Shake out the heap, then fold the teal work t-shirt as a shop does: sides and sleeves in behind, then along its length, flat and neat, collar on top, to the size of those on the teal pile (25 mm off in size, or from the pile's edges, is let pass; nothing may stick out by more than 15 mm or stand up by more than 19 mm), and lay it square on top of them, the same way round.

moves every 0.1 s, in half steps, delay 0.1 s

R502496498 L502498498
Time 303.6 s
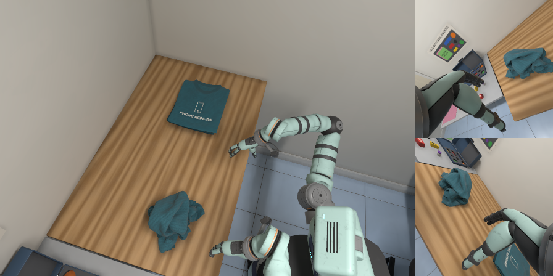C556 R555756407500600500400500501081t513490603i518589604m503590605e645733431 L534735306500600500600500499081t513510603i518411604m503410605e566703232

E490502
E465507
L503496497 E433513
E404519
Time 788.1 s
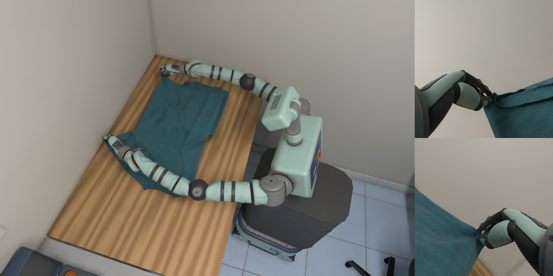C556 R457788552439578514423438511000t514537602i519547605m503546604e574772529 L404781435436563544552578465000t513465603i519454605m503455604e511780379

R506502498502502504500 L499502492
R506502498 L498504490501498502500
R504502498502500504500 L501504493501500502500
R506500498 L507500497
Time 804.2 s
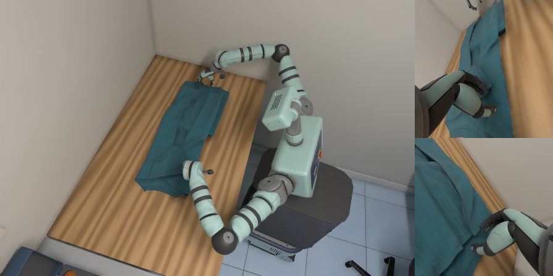C556 R518788537510599499401510511035t512515605i518563606m503563605e610736546 L499799405504599490537490408035t512484604i518437605m503437605e535757320

R491494480t501506499i500495499m500498499
R481492462t500503500i500496500m500497500
R478492455t500503500i500497500m500499500
R479494457t501509499i500494499m500497500
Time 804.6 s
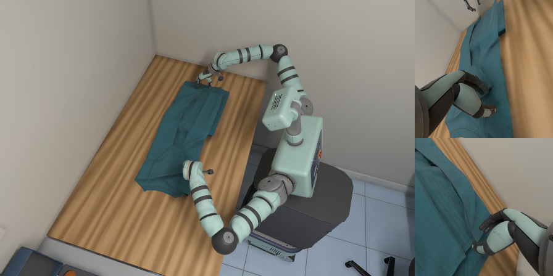C556 R514787531510599499401510511028t513519604i518559606m503561605e605735543 L499799405504599490537490408035t512484604i518437605m503437605e535757320

R488494472t500501500i500499500m500499500
Ri500502500m500498500
hold
Ri500502500
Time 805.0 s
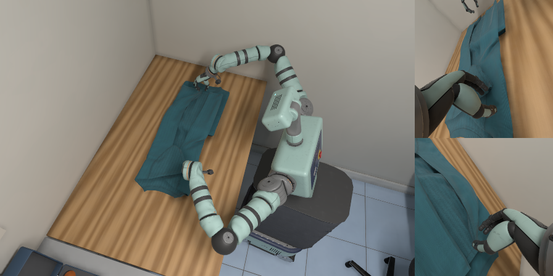C556 R512787527510599499401510511025t513521604i518558605m503559605e603734542 L499799405504599490537490408035t512484604i518437605m503437605e535757320

R496500502t500498500i500501500m500501500
R463506510501506506500i500501500
R427514518500514511500t500498500i500502500m500502500
R411520521502516514500e427522466
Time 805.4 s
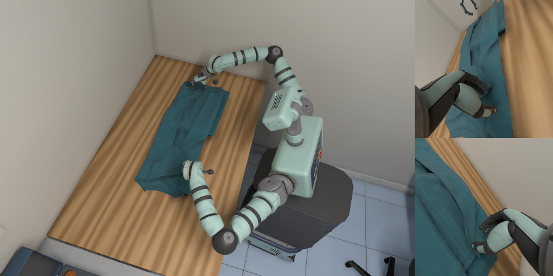C556 R503789529507600499402507516028t513519604i518560605m503560605e597736540 L499799405504599490537490408035t512484604i518437605m503437605e535757320

R413520520504514514500
R441522515504510509500
R469526509
R480526509
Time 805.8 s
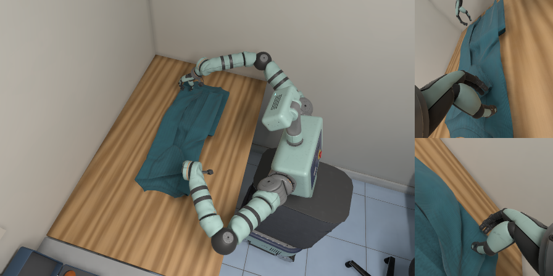C556 R489795533501600500403501523030t513518604i518561605m503561605e586741534 L499799405504599490537490408035t512484604i518437605m503437605e535757320

R483524507
R491516504
hold
hold
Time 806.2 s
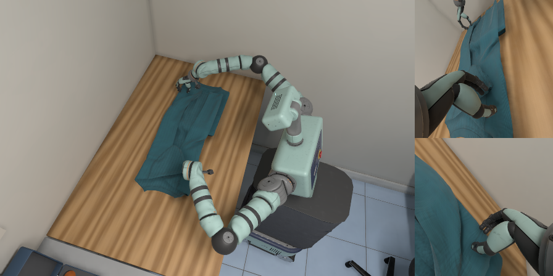C556 R486799534501600500403501523030t513518604i518561605m503561605e583744533 L499799405504599490537490408035t512484604i518437605m503437605e535757320

hold
hold
R503502501
R503508501
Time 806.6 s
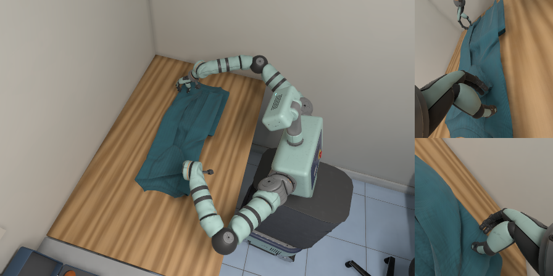C556 R486799534500600500403500523030t513518604i518561605m503561605e583745533 L499799405504599490537490408035t512484604i518437605m503437605e535757320

R504510498
R504510498
R504510500
R503510501
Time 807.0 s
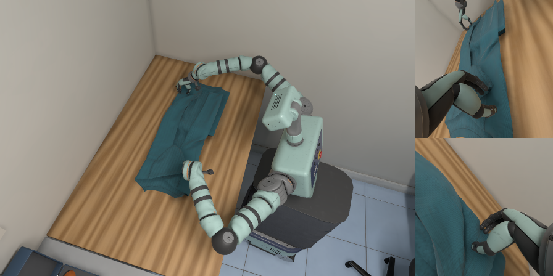C556 R486802534500600501403500523030t513518604i518561605m503561605e583746534 L499799405504599490537490408035t512484604i518437605m503437605e535757320

R503506501
Rt500499500
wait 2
Rm501502501
Rt500496501i500503500m501505501
R506500499499500498500t500495501i500504500
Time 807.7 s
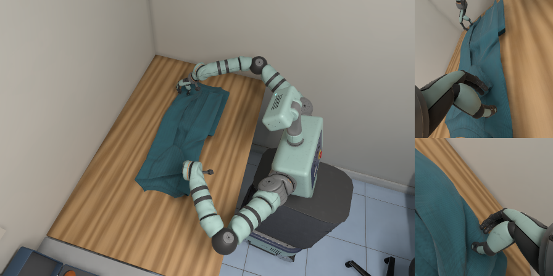C556 R486802534500600501403500523030t513518604i518561605m504560605e583746534 L499799405504599490537490408035t512484604i518437605m503437605e535757320

R508500499498500496500t500492500i500506500m500508500
R508500499t500492500i500504500m500508500
R510500498t500492500m500508500
R510498498t500491500i500503500m500508500
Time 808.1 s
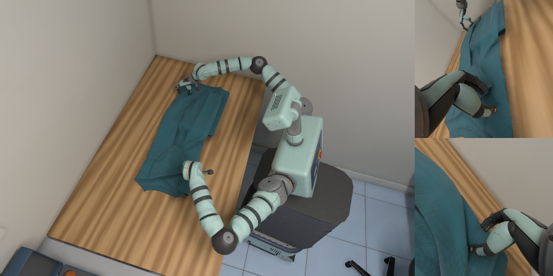C556 R487802533502600500403502523041t513513604i518566605m504567605e583746534 L499799405504599490537490408035t512484604i518437605m503437605e535757320

R510498498t500490500i500505500m500508500
R510500498t501491499i500506500m500507500
R508498499t501491499i500507500m500507500
R508498499i500506500m500506500
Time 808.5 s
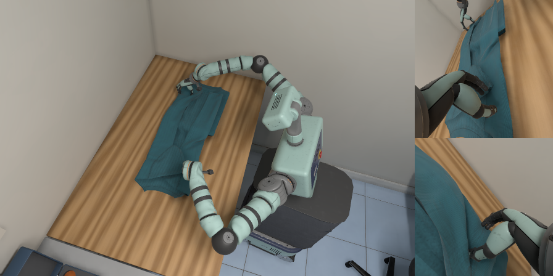C556 R489802533502600500403502523059t513503604i518573605m504576605e584745535 L499799405504599490537490408035t512484604i518437605m503437605e535757320

R508498499t500492499i500508499m500507500
R508498499
R509498500t500494499i500507499m499506500
R510498498t500496500i500501500m500501500
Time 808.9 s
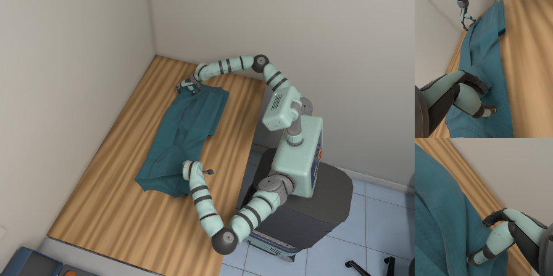C556 R490803533502600500403502523074t513496603i518581604m504583605e585745535 L499799405504599490537490408035t512484604i518437605m503437605e535757320

R510498498t500495500i500501501m500501500
R508496499m500499500
R508498499t500496500i500503501m500502501
R510498498
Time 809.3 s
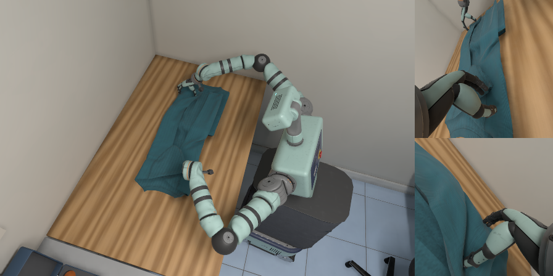C556 R491803533502600500403502523080t513491603i518583605m504584605e586744536 L499799405504599490537490408035t512484604i518437605m503437605e535757320

R510498498i500504499m500503500
R508498499i500503499m500502500
R506498499t500502501i500503499
hold
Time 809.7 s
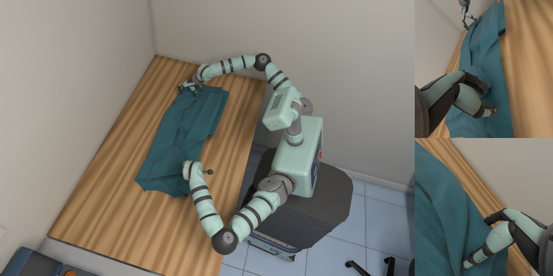C556 R492803532502600500403502523081t513490603i518586605m503589605e587744537 L499799405504599490537490408035t512484604i518437605m503437605e535757320

Ri500501499
Rt500508502i500494501m500496500
Rt500513503i500490503m500493501
Rt500513503i500492502
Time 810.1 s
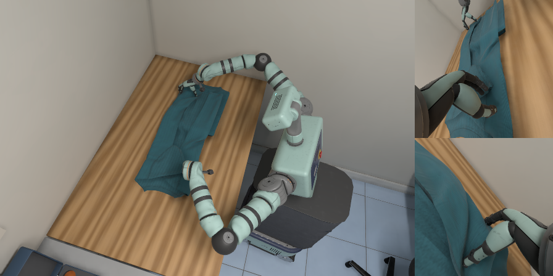C556 R492802532502600500403502523075t513496605i518581607m504586605e587743537 L499799405504599490537490408035t512484604i518437605m503437605e535757320

R504496498t500508501i500496500
R504486498t500502501i500499500
R503474501t500498499i500502499m500500499
R503466501t500496499e497488493
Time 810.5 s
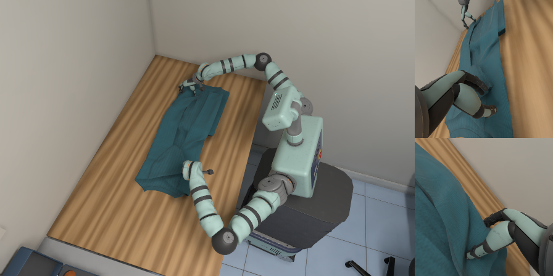C556 R493800532502600500403502523066t513502606i518579607m504582606e588743537 L499799405504599490537490408035t512484604i518437605m503437605e535757320

R503466497t500496499i500502499
R496476486t500496499i500502499
R492486477t500498499m500499500
R491492474t500502500i499500500m500498500
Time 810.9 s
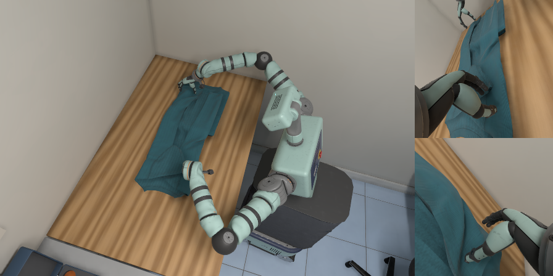C556 R492795530502600500403502523071t513498605i518581606m504583605e588740535 L499799405504599490537490408035t512484604i518437605m503437605e535757320

R488492472t500500499i500499499
R488490472t500501500i500499500
R490490472t500507500i500496500m500497500
R490496472t500504500m500495500
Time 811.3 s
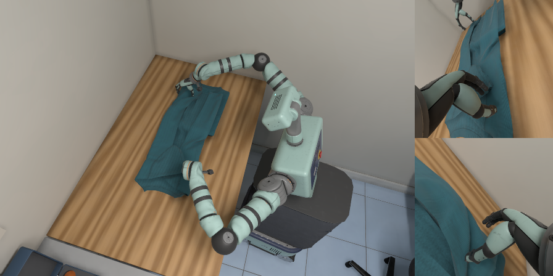C556 R488794523502600500403502523067t513500605i517579606m504580605e584739531 L499799405504599490537490408035t512484604i518437605m503437605e535757320

R491502474t500503500m500498500
R490504472t500509500i500493500m500496500
R491502474t500503500i500497500m500495500
R491502474t500503500i500497500m500495500
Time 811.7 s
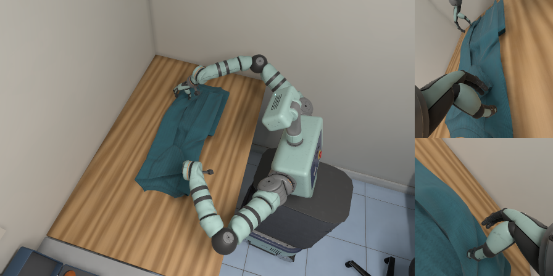C556 R485795517502600500403502523054t513507605i517573606m504575605e580740528 L499799405504599490537490408035t512484604i518437605m503437605e535757320

R491502474t500501499i500497499m500495500
R495502483t500503500i500498500m500499500
Rt500511499i500493500m500497500
Rt500502500i500498500m500499500
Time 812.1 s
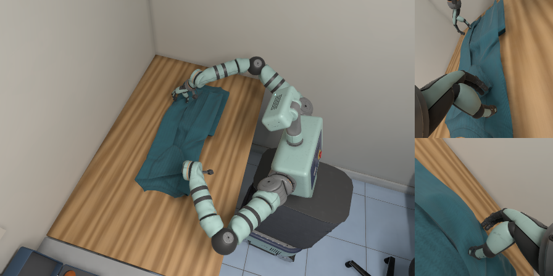C556 R484796513502600500403502523049t513509605i517571605m504572605e578740526 L499799405504599490537490408035t512484604i518437605m503437605e535757320

Rt500498500i501500500
Rm500499500
Ri500502500
R503500501
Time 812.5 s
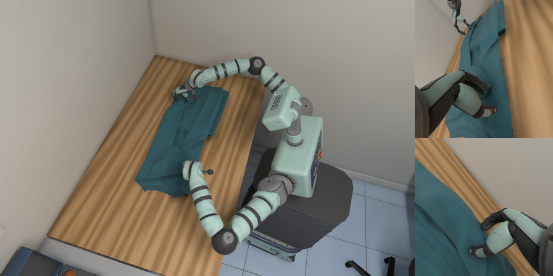C556 R484796514502600500403502523047t513510605i518569605m504570605e578740526 L499799405504599490537490408035t512484604i518437605m503437605e535757320

R503506501e496504495
R504512500
R504514500
R503510501
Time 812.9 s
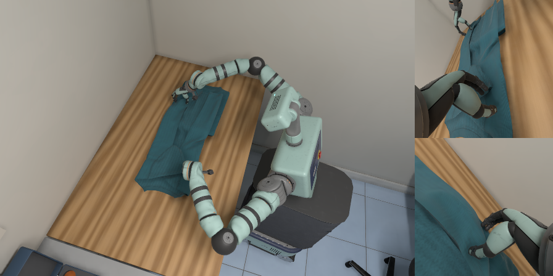C556 R484799514502600500403502523048t513509605i518570605m504570605e578740526 L499799405504599491537490408035t512484604i518437605m503437605e535758320

R504512500
R504514500
R503514501
R503510501
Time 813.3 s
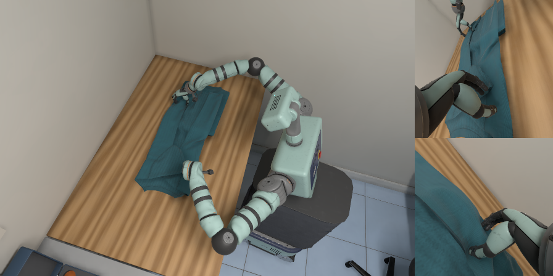C556 R484802514502600500403502523048t513509605i517570605m504569605e577742526 L499799405504599490537490408035t512484604i518437605m503437605e535758320

hold
Rm500501500
hold
hold
R504504500t500498500i501502500m500503501
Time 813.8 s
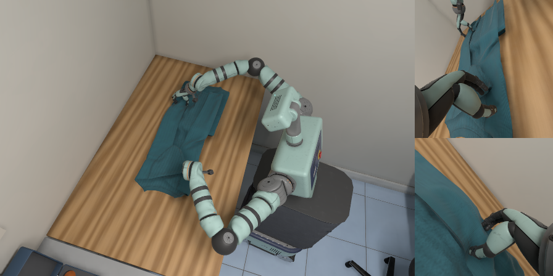C556 R484802514501600500403501523048t513509605i517570605m504570605e577742526 L499799405504599490537490408035t512484604i518437605m503437605e534758320

R506504499t500497500i501503500m500504501
R508502499t500495500i501505500m500506500
R508504499t500496500
R508504499t500495500i501506500m499507500
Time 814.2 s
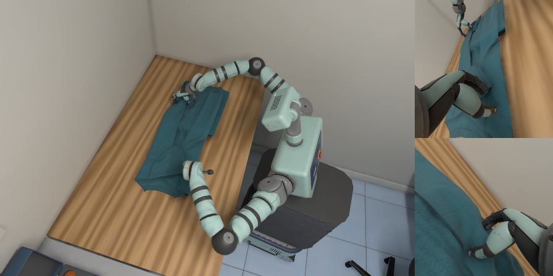C556 R485802513501600500403501524056t513505605i518574605m504574605e578741526 L499799405504599490537490408035t512484604i518437605m503437605e534758320

R508502499t500497500
R506502499t500496500i501507500m500508500
R506502499498500496500m500506500
R506502499t500496500i501507500m500507500
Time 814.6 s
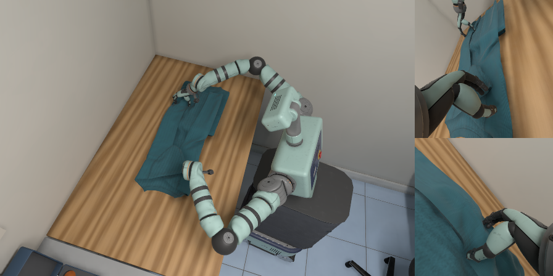C556 R485802513501600500403501524064t512502605i518578605m503580605e578741527 L499799405504599490537490408035t512484604i518437605m503437605e534758320

R507502501498500496500t500496500i501507499m500506500
R507500501t500496500i500507499m500506500
R506500499t500496500i500507499m500506500
R506502499t500497500
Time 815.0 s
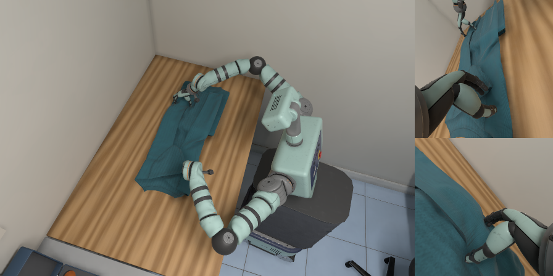C556 R486802513503600499403503524078t512496605i518587605m503587605e579741527 L499799405504599490537490408035t512484604i518437605m503437605e534758320

R509500500501500497500
Ri500499500m501501500
R504500500499500498500t500505501i499495502m500498501
R503500501t501514502i499489503m500494501
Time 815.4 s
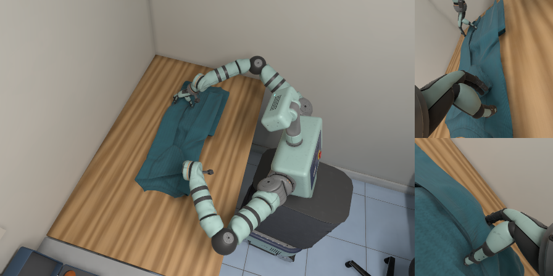C556 R487802513503600500403503523081t512495605i518590604m503590605e579740527 L499799405504599491537490408035t512484604i518437605m503437605e534758320

Rt501521502i499484504m500491501
Rt501518501
Rt500512499i500487502m500494500
R505494502t500501499i500493501m500498500
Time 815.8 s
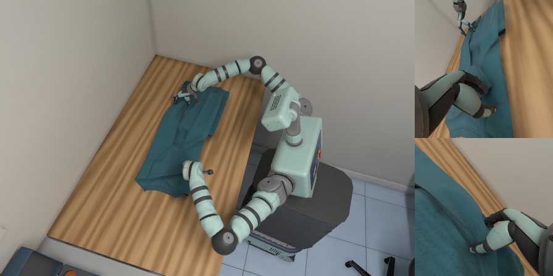C556 R487802513503600499403503523052t513516606i518580607m503581606e579740527 L499799405504599491537490408035t512484604i518437605m503437605e535758320

R505484502t500509497i500483499m500485499
R504474500t500505498i500486498m500487499
R504468500t500502498i500492498
R510460502t500495500i500501499m500499500
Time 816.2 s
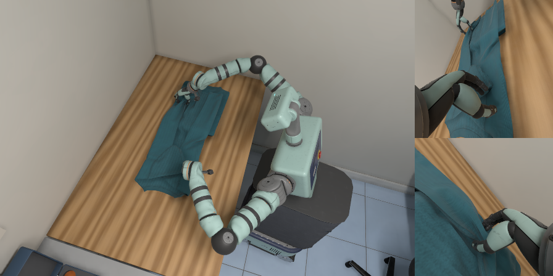C556 R487797513504600499403504523032t513521604i518564606m503568605e580739527 L499799405504599490537490408035t512484604i518437605m503437605e535758320

R520450507499500498500t499491501i500504500m500502501
R526446510t499490501i500504500e519476505
R528444510t500486500i500509500m500507500
R523458508t500486500i500511500m500509500
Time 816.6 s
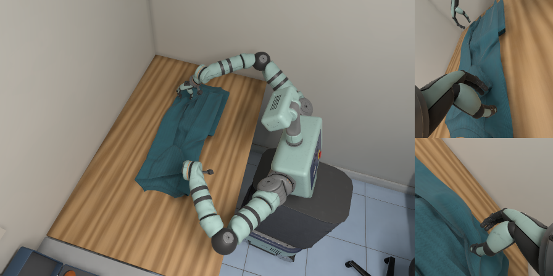C556 R491788514505600499403505524044t512512605i518568605m503570606e583735528 L499799405504599490537490408035t512484604i518437605m503437605e535757320

R511482504
hold
hold
R501498497t500499500
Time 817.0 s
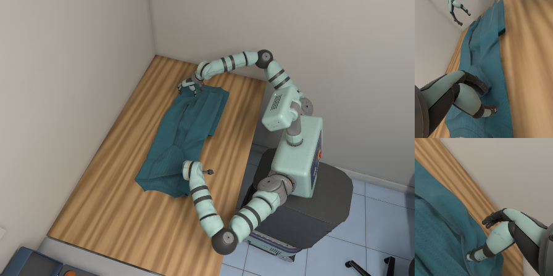C556 R493784515505600499403505523066t512500605i518578606m503579606e586732529 L499799405504599490537490408035t512484604i518437605m503437605e535757320

R494498487
R483498477t500504500i500497500m500498499
R479500472t500501500i500499500m500498500
R477500473t500506500i500496500m500495500
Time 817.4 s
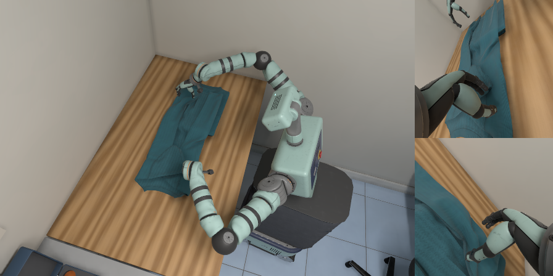C556 R489785511505600499403505523063t513502605i518577605m503577605e582733526 L499799405504599490537490408035t512484604i518437605m503437605e535757320

R479500472t500503500i500496500m500495500
R482500473i500496500m500495500
R491498484t500503500i500496500m500496500
Ri500496500
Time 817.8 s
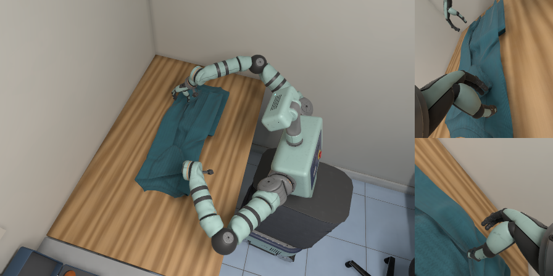C556 R485785506505600499403505524054t513505605i518572605m503572605e578734521 L499799405504599490537490408035t512484604i518437605m503437605e535757320

Rt500503500 L503496501
Rt500499500i500499500
Rt500505500i500496500m500497500
Rt500500499i500500499m500499500
R503502503498506496500t500503500i500499500m500499500
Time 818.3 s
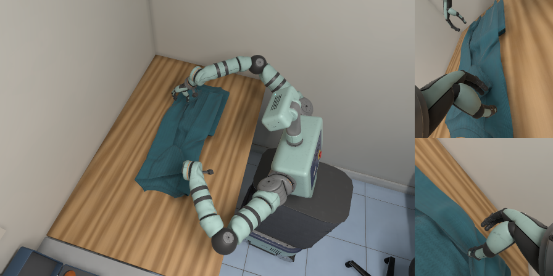C556 R485785506505600499403505523048t513508605i518568605m503569605e578734521 L499799405504599490537490408035t512484604i518437605m503437605e535757320

R507512506496516491500t500503500i500497500m500498500
R508518508495524489500t500502500i500498500
R509518507495528489500t500504500i500497500
R510518509495528489500t500510499i500494499m500496499
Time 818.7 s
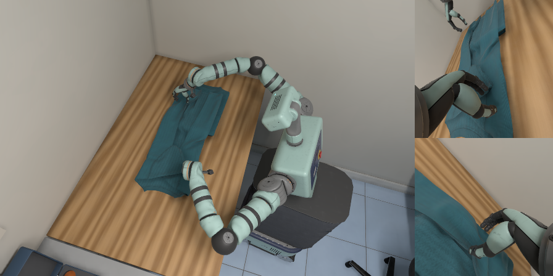C556 R486788507511599495408512536043t513511605i518566605m503567605e575735518 L499799405504599490537490408035t512484604i518437605m503437605e535757320

R510518509494526487500t500501500i500499500m500499500
R508514508496520491500t500499500m500499500
R504504505498510496500t500497500
R504498500
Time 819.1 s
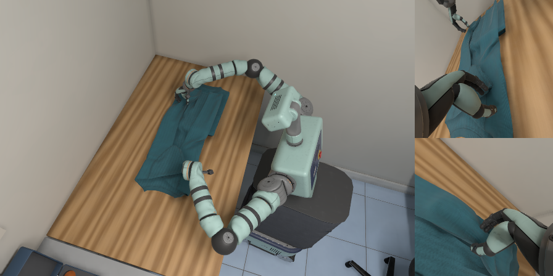C556 R487792508517598489416520550038t513514604i518564605m503565605e573736516 L499799405504599490537490408035t512484604i518437605m503437605e535757320

Ri500501500
hold
hold
R497506503
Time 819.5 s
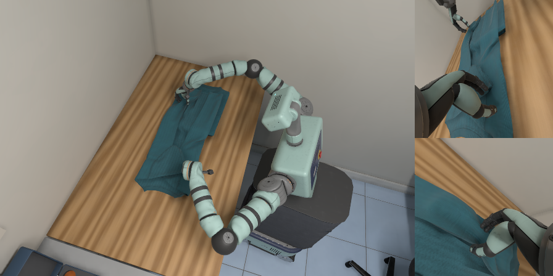C556 R487792508518598489417521551040t513513604i518565605m503565605e573736516 L499799405504599490537490408035t512484604i518437605m503437605e535757320

R492514506e483516486
R497516503e486512488
R504512500e493512499
R508512499
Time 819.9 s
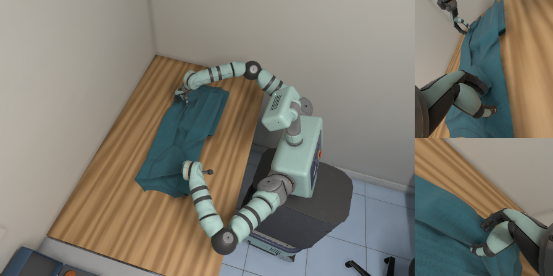C556 R486796508518598489417521551040t513513604i518565605m503565605e572738515 L499799405504599490537490408035t512484604i518437605m503437605e535757320

R508512499
R506512499
R506512499
R506512499
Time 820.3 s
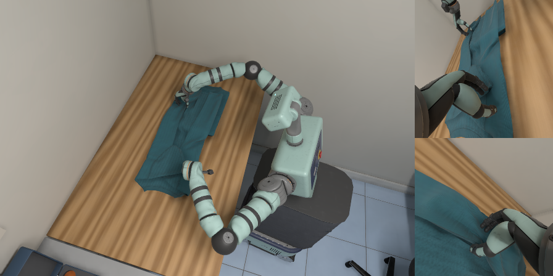C556 R487799508518598489417521551040t513513604i518565605m503565605e572739516 L499799405504599490537490408035t512484604i518437605m503437605e535757320

R507510501
R507506501
hold
hold
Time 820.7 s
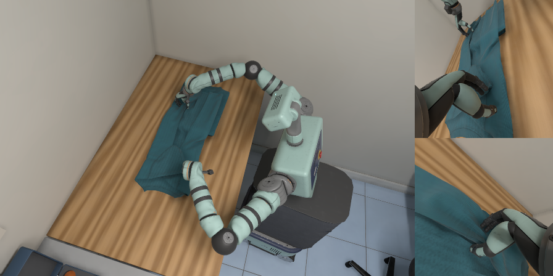C556 R487801508517598489416520551040t513513604i518566605m503565605e572739516 L499799405504599491537490408035t512484604i518437605m503437605e535757320

R505498502
R510494502
R513494501499498498500
R517494499498498496500
R519496498498498496500
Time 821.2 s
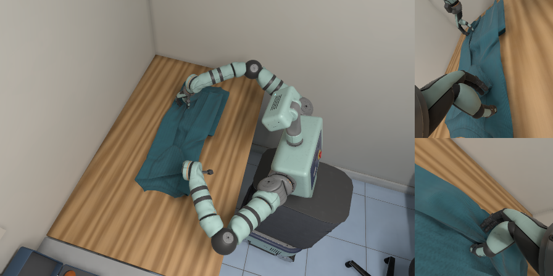C556 R489800508518598489416521550040t513513604i518566605m503565605e573738518 L499799405504599490537490408035t512484604i518437605m503437605e535757320

R520496500498498496500i500499501
R518496501498498496500
R517496499498496496500
R519496498497496497500
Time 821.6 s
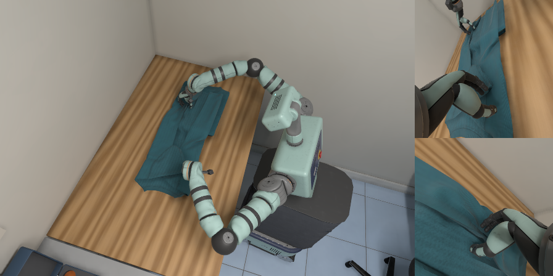C556 R492800508521597488416524549040t513513604i518566606m503565605e575737519 L499799405504599490537490408035t512484604i518437605m503437605e535757320

R519496498497498497500
R518496501498498496500i500500499
R517498499498498496500
R513498499
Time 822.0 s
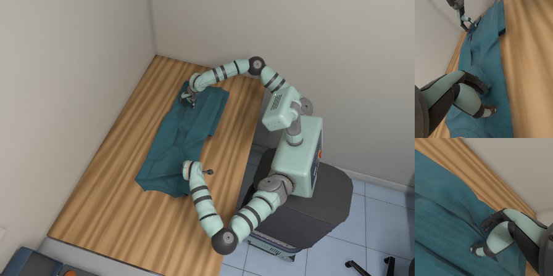C556 R495800507523596487416527546039t513513604i518565606m503565605e577736521 L499799405504599490537490408035t512484604i518437605m503437605e535757320

hold
hold
hold
R503490501
R503480501
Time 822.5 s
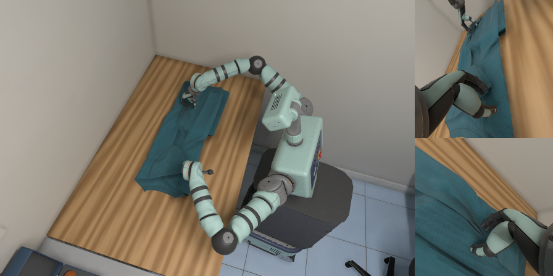C556 R496800507524596487416528546039t513513604i518565605m503565605e577736522 L499799405504599490537490408035t512484604i518437605m503437605e535757320

R501478502
R501478502
R503478501
R503478503501498502500
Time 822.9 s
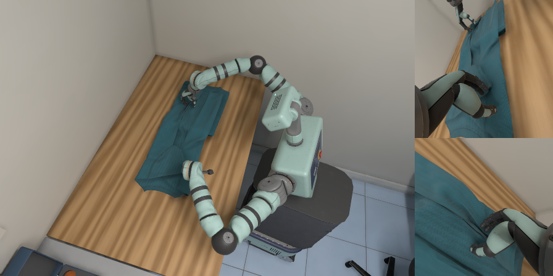C556 R496796507524596487416528546039t513513604i518565605m503565605e577735521 L499799405504599490537490408035t512484604i518437605m503437605e535757320

R506474508503490507500
R510470518506482515500e524488520
R511468521506478519500e532488528
R511468521506476519500
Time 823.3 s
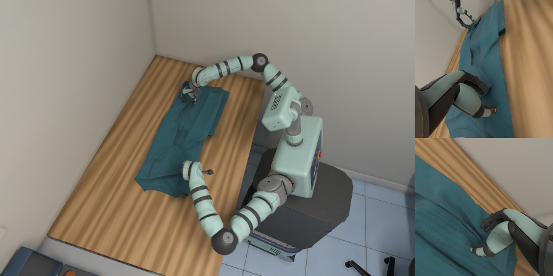C556 R496791509520598491411521540039t513513604i518565605m503565605e581732524 L499799405504599491537490408035t512484604i518437605m503437605e535757320

R512470523506478519500
R510474522507480517500
R506482513504488509500
hold
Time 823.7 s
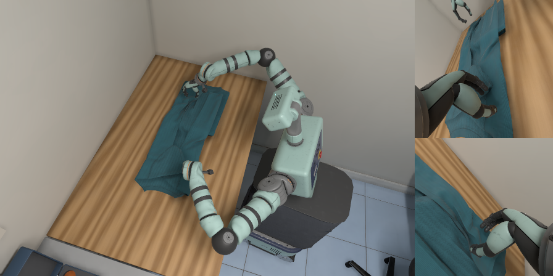C556 R498784515505600499403506524039t513513604i518565605m503565605e590731531 L499799405504599490537490408035t512484604i518437605m503437605e535757320

hold
R504498498500500500500
R504498500
R502496499
